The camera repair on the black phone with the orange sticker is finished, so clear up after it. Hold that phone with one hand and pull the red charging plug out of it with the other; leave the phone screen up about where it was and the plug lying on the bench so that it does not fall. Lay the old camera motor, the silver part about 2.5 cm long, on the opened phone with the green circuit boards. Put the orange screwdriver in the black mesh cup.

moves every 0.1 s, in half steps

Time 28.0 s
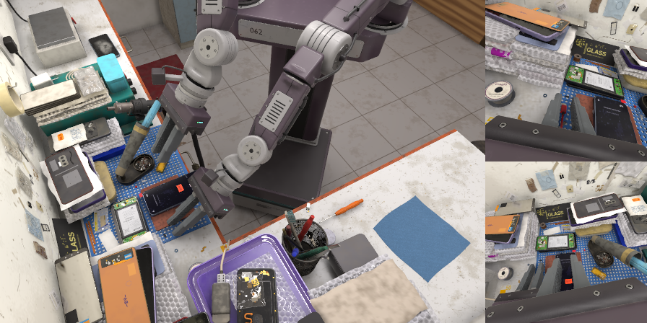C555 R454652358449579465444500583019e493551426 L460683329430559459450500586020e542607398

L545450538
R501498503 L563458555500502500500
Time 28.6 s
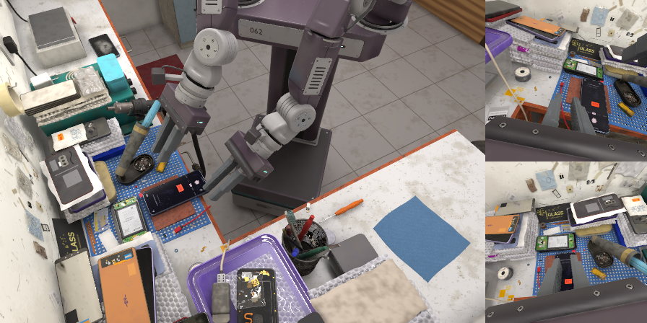C555 R454652358449579465443500582019e493551426 L483670347430558459450501586020e548574398

R561522484495488504500 L613482560
R591536475493482505500 L620488552502504501500
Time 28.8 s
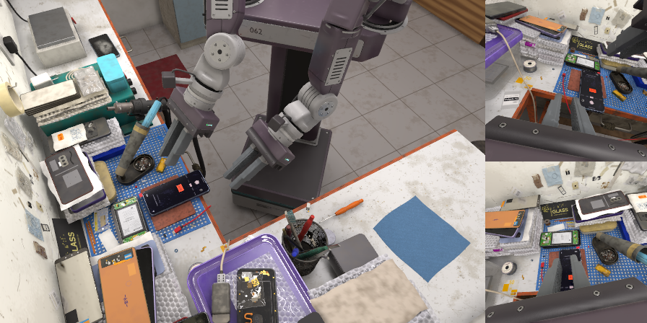C555 R460654356450577462440501580019e497553424 L496668353429558459450501587020e554568397

R610542469492478507500 L624492545
R616542472489476508500 L624494540502504501500
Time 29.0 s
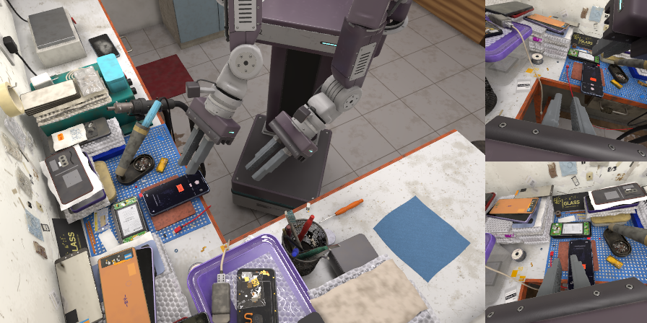C555 R471659353451575456434501575019e503556422 L509667358429558460451501587020e562565395

R614538476489476508500 L621498532
R614536480490476506500 L618502521502504501500
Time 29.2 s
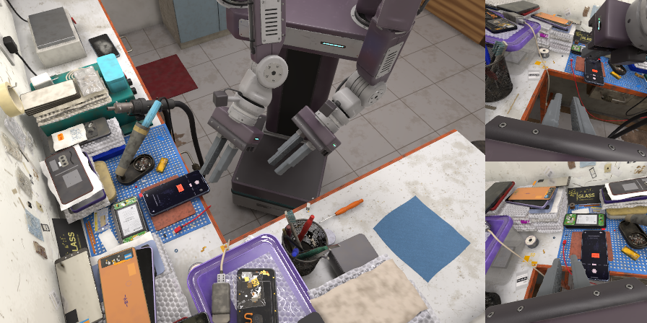C555 R483663350453572449428502569019e510561420 L522667361429558460452501588020e571564392

R615534486490478506500 L616506509
R619530490490476506500 L617510494
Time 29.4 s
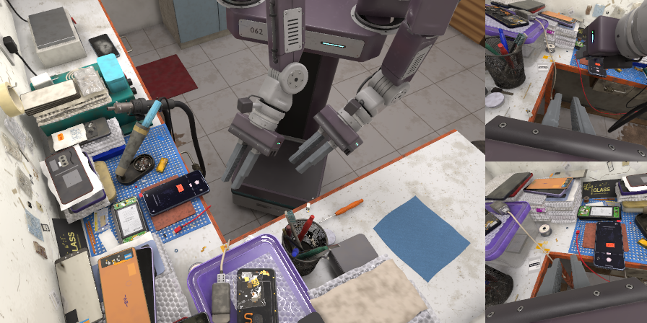C555 R496667349455569443422502563019e517565419 L535668362428558461453500588020e583564389

R622526494492476507500 L617514482499504502500
R623524501492476507500 L617518470
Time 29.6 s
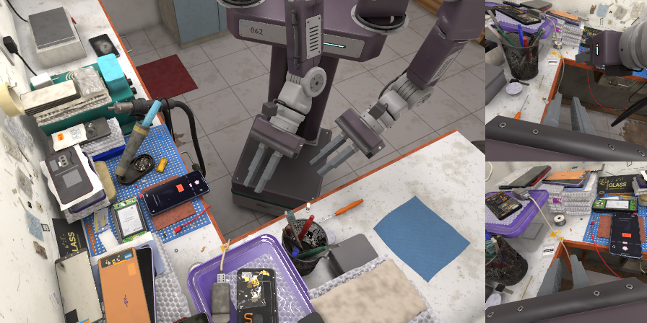C555 R509670348458565437417501556019e525569419 L547669360428557462453500588020e596566388

R621522505490476506500 L614520462
R616520504491476504500 L613522460501502498500
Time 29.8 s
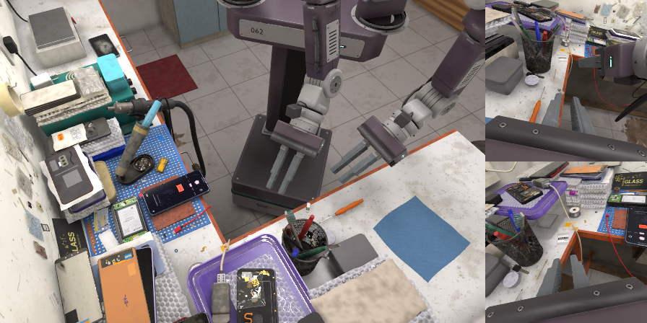C555 R522673348462562431413501549019e533574421 L560671356427557462454500589020e607569389

R606518506493478505500 L606522460
R584514505494484503500 L585518469
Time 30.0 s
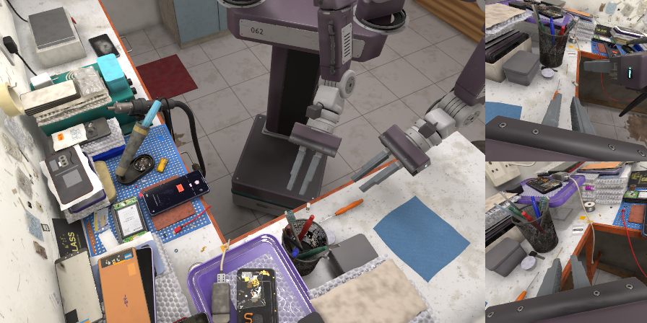C555 R534675349467559427409500542019e539578423 L571674352427557463455500589020e615573391

R557510504495488502500 L556510481
R526504503 L525504491
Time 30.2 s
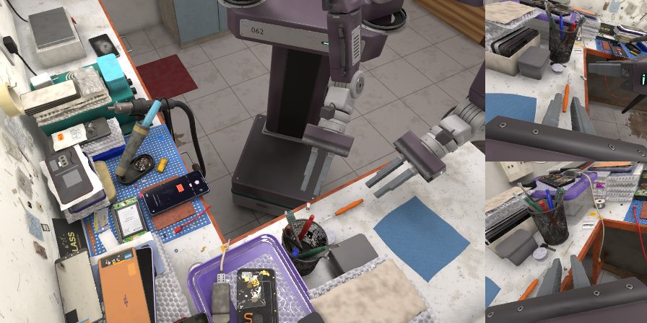C555 R541676349469557424407500538019e542581425 L578675349427557463455500589020e619575391

L505500498
R499498502 L500498500500500500500
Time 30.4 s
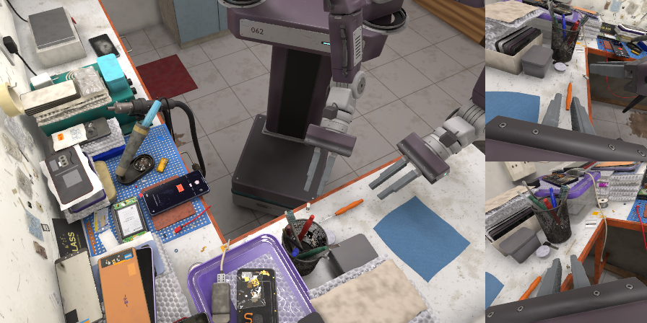C555 R542676349470557424407500537019e543581425 L579676349427557463455500589020e620576392

hold
hold
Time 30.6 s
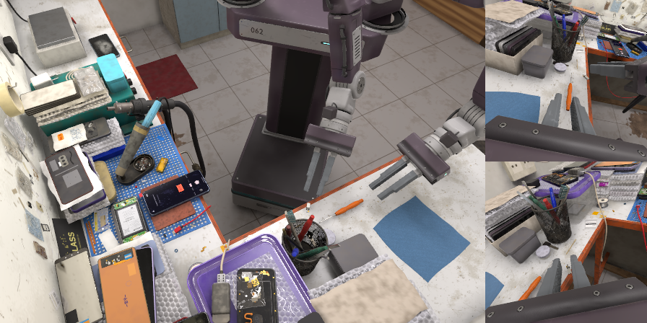C555 R542676349470557424407500537019e543581425 L579676349427557463455500589020e620576392

L498498504
hold
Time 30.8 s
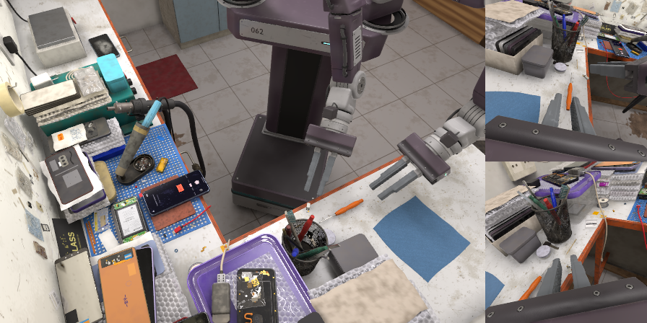C555 R542676349470557424407500537019e543581425 L579676349427557463455500589020e620576392

R496498503
R495498502
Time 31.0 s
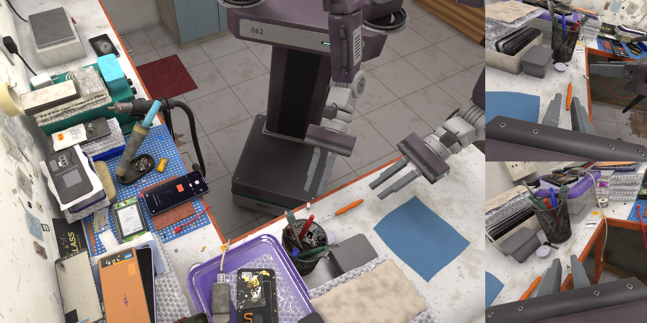C555 R542676349470557424407500537019e543581425 L579676349427557463455500589020e620576392

hold
hold
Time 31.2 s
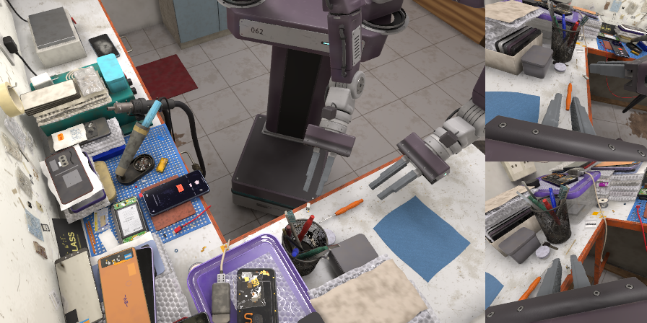C555 R541676349470557424407500537019e542581425 L579676349427557463455500589020e620576392

R499500502 L499500502500500500510
R498506499500498500500 L492506502
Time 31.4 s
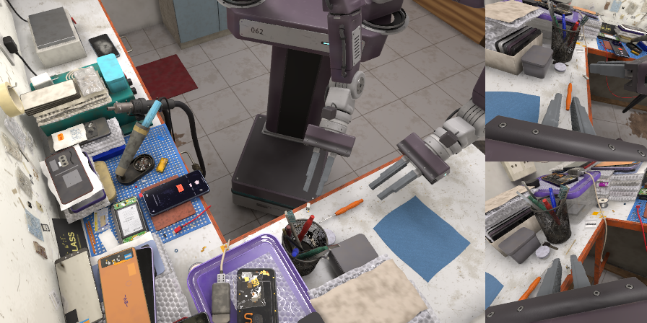C555 R541676349470557424407500537019e543581425 L579676349427557463455500589028e620576391

R497514494 L483512502
R495522488500498500500 L477520501500498500500
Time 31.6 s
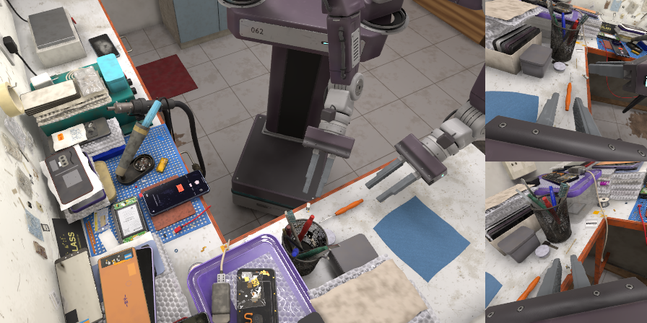C555 R541678348471558424407500536019e542583424 L578677349427557463455500589030e619577391

R494524485500496500500 L474526502
R492526489 L478528502500498500500
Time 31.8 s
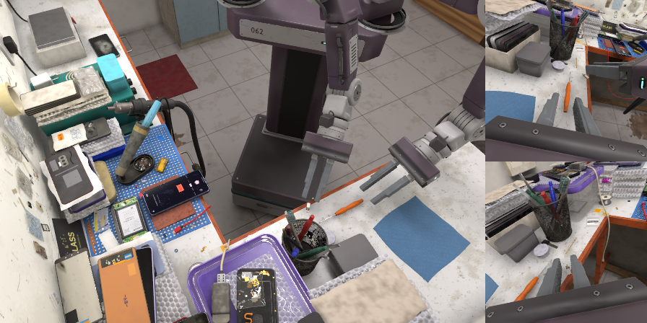C555 R541681346471558423406500535019e542586423 L575680349427557463454499589030e618580389

R495524493 L483524502498498499500
R497522496 L490522501
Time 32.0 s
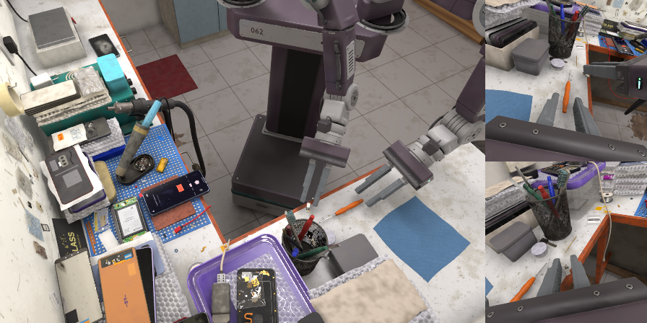C555 R540684345472558423406500535019e541588422 L573683348427557462454500589030e617582388

R498518499 L495522502
R498514499 L496516500
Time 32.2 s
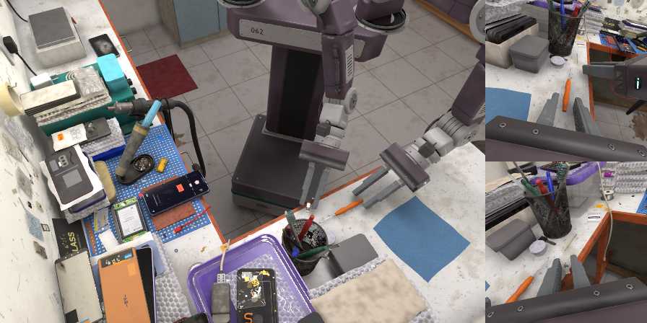C555 R540686345472558423406500535019e541591422 L573686348427557462454500589030e616584387

R498510499 L497510501
L497504501
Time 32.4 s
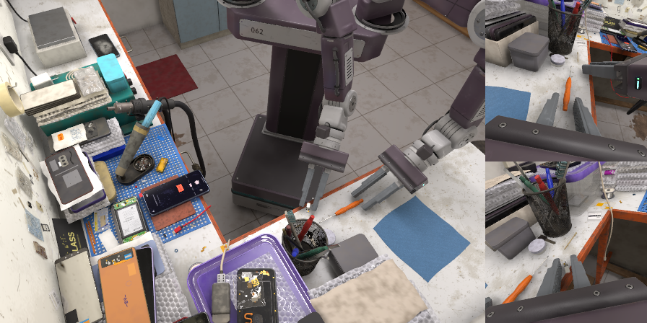C555 R540687344472557423406500535019e541592422 L572687348427557462454500589030e616586387

hold
hold
R499502502500500500481 L499502502501500498470
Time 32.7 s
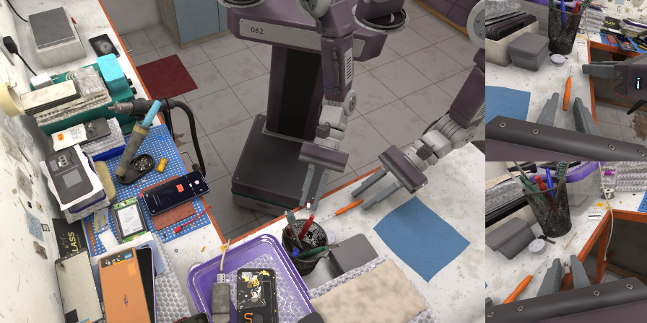C555 R540687344472557423406500534019e541592422 L572687348427557462454500589030e616586387

hold
hold
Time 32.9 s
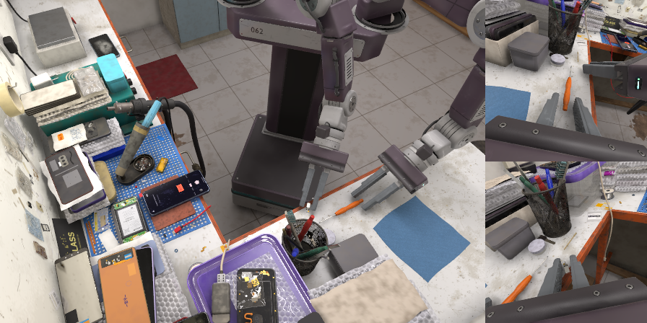C555 R540687345471557423406500535007e541592422 L572687348427557462454500589029e616586387

L499500502500500500500
hold
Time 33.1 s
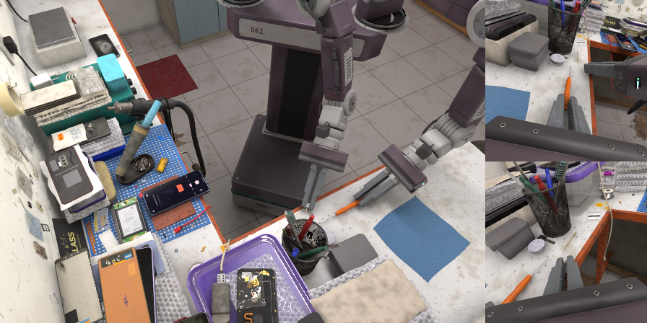C555 R540687345471557423406500535007e541592422 L572687349427557462453500589011e616586387

hold
hold
hold
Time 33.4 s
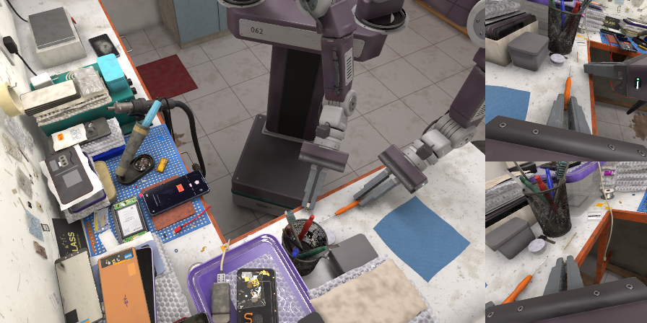C555 R540687344472557423406500535007e541592422 L572687349427557462454500589011e616586387

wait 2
R498494499 L498492499
R498478499 L500476500
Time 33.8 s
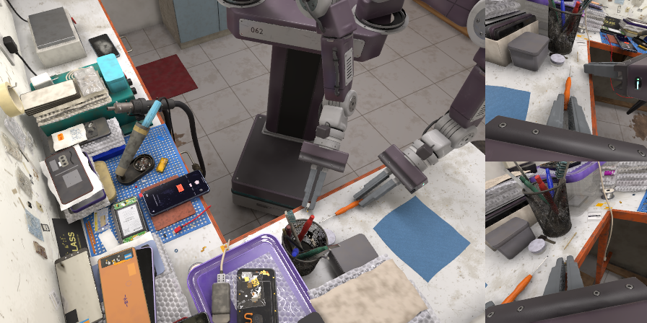C555 R540687344472557423406500534007e541592422 L572687348427557462454500589011e616585387

R493458501 L499456502494506494500
R486442504500502500500 L498440504481520485500
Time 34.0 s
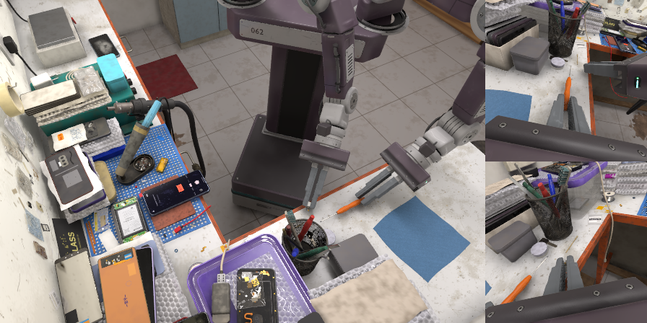C555 R540683344472557423406500534007e541588422 L573683348428558462455502589011e616581388

R463444505500506500500 L496436500472532476500
R432458504500508500500 L493440492466538470500
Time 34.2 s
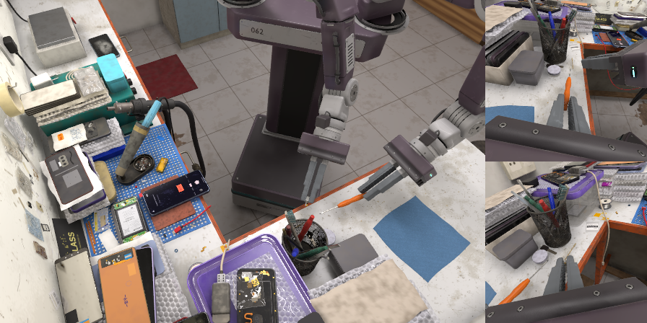C555 R537677344471558424407500536007e539582422 L572676348429561464466515593011e614573390

R405472503500508500500 L493444485464538469500
R387480502499508502500 L493446483464538469500
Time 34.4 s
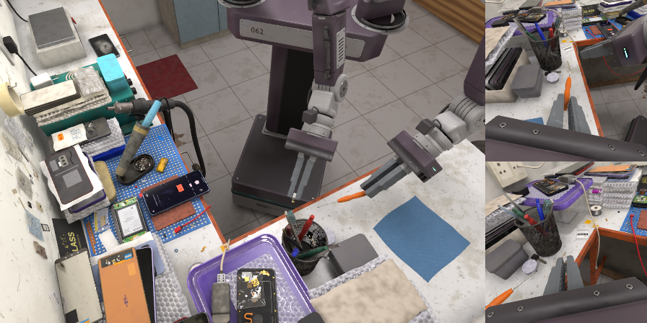C555 R527674344469558425408500538007e534577420 L572670346432564466482531593011e610567392

R382484504499510502500 L495446484464540469500
R385484501500510500500 L494446485464540469500
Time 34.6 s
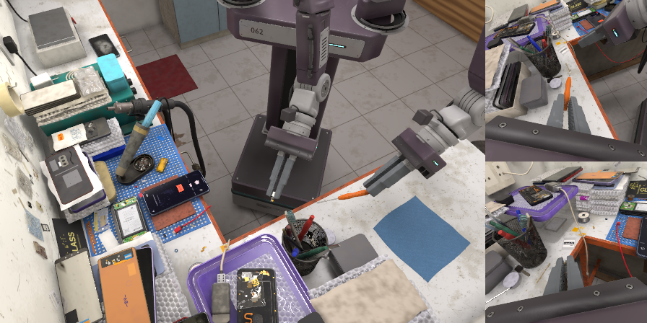C555 R514673344466558425409500541007e527574418 L571664344434568467500544590011e607561394

R387488498500510500500 L495448484464540469500
R387492495499510502500 L496448482464538469500
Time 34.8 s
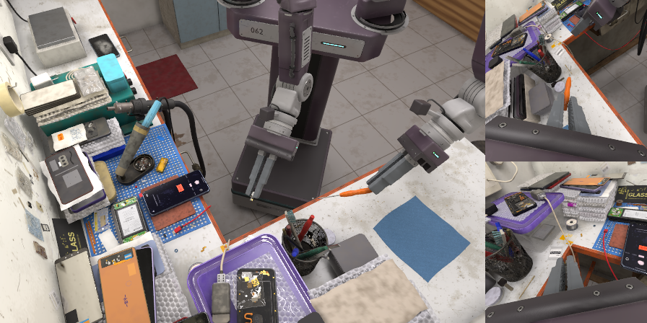C555 R502671344464558427410500544007e520572416 L571659342438571467519554582011e604556397

R384494491497508501500 L496448482464538469500
R382496486498508499500 L496448482463538468500
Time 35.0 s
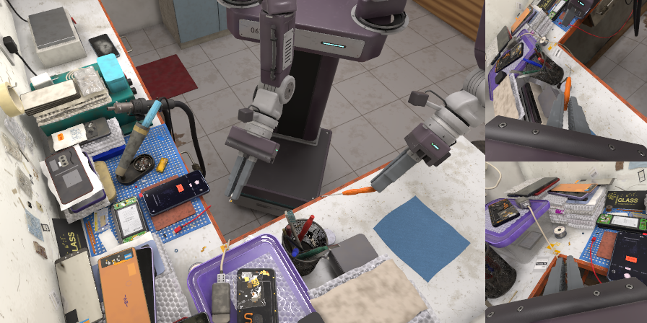C555 R490671343462557428412500547007e512572414 L571654340441574466536561570011e601551400

R379498484500510500500 L493450483463540468500
R376502480499510502500 L492450482464540469500
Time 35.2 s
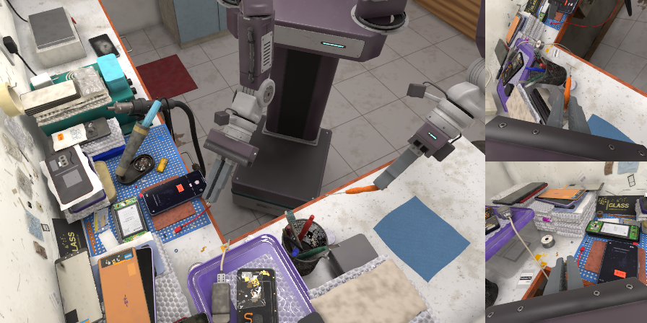C555 R477671340459558429413500550007e503572413 L570648338445576464553564555011e599548403

R378504477499510502500 L488450480464538469500
R385504476500510500500 L485452478464538469500
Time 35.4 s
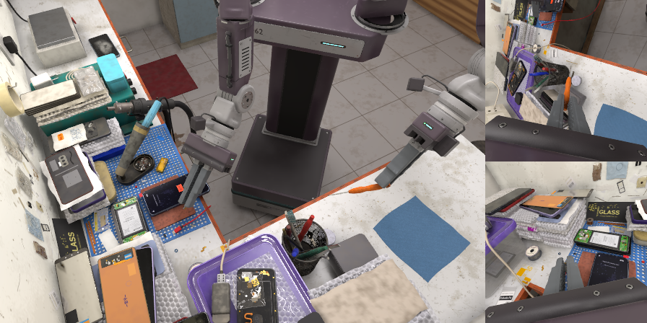C555 R464672338457557431415500553007e495575412 L569643336449577462568563538011e596545406

R390504476500508500500 L480454478464538469500
R391506479500508500500 L478456479464538469500
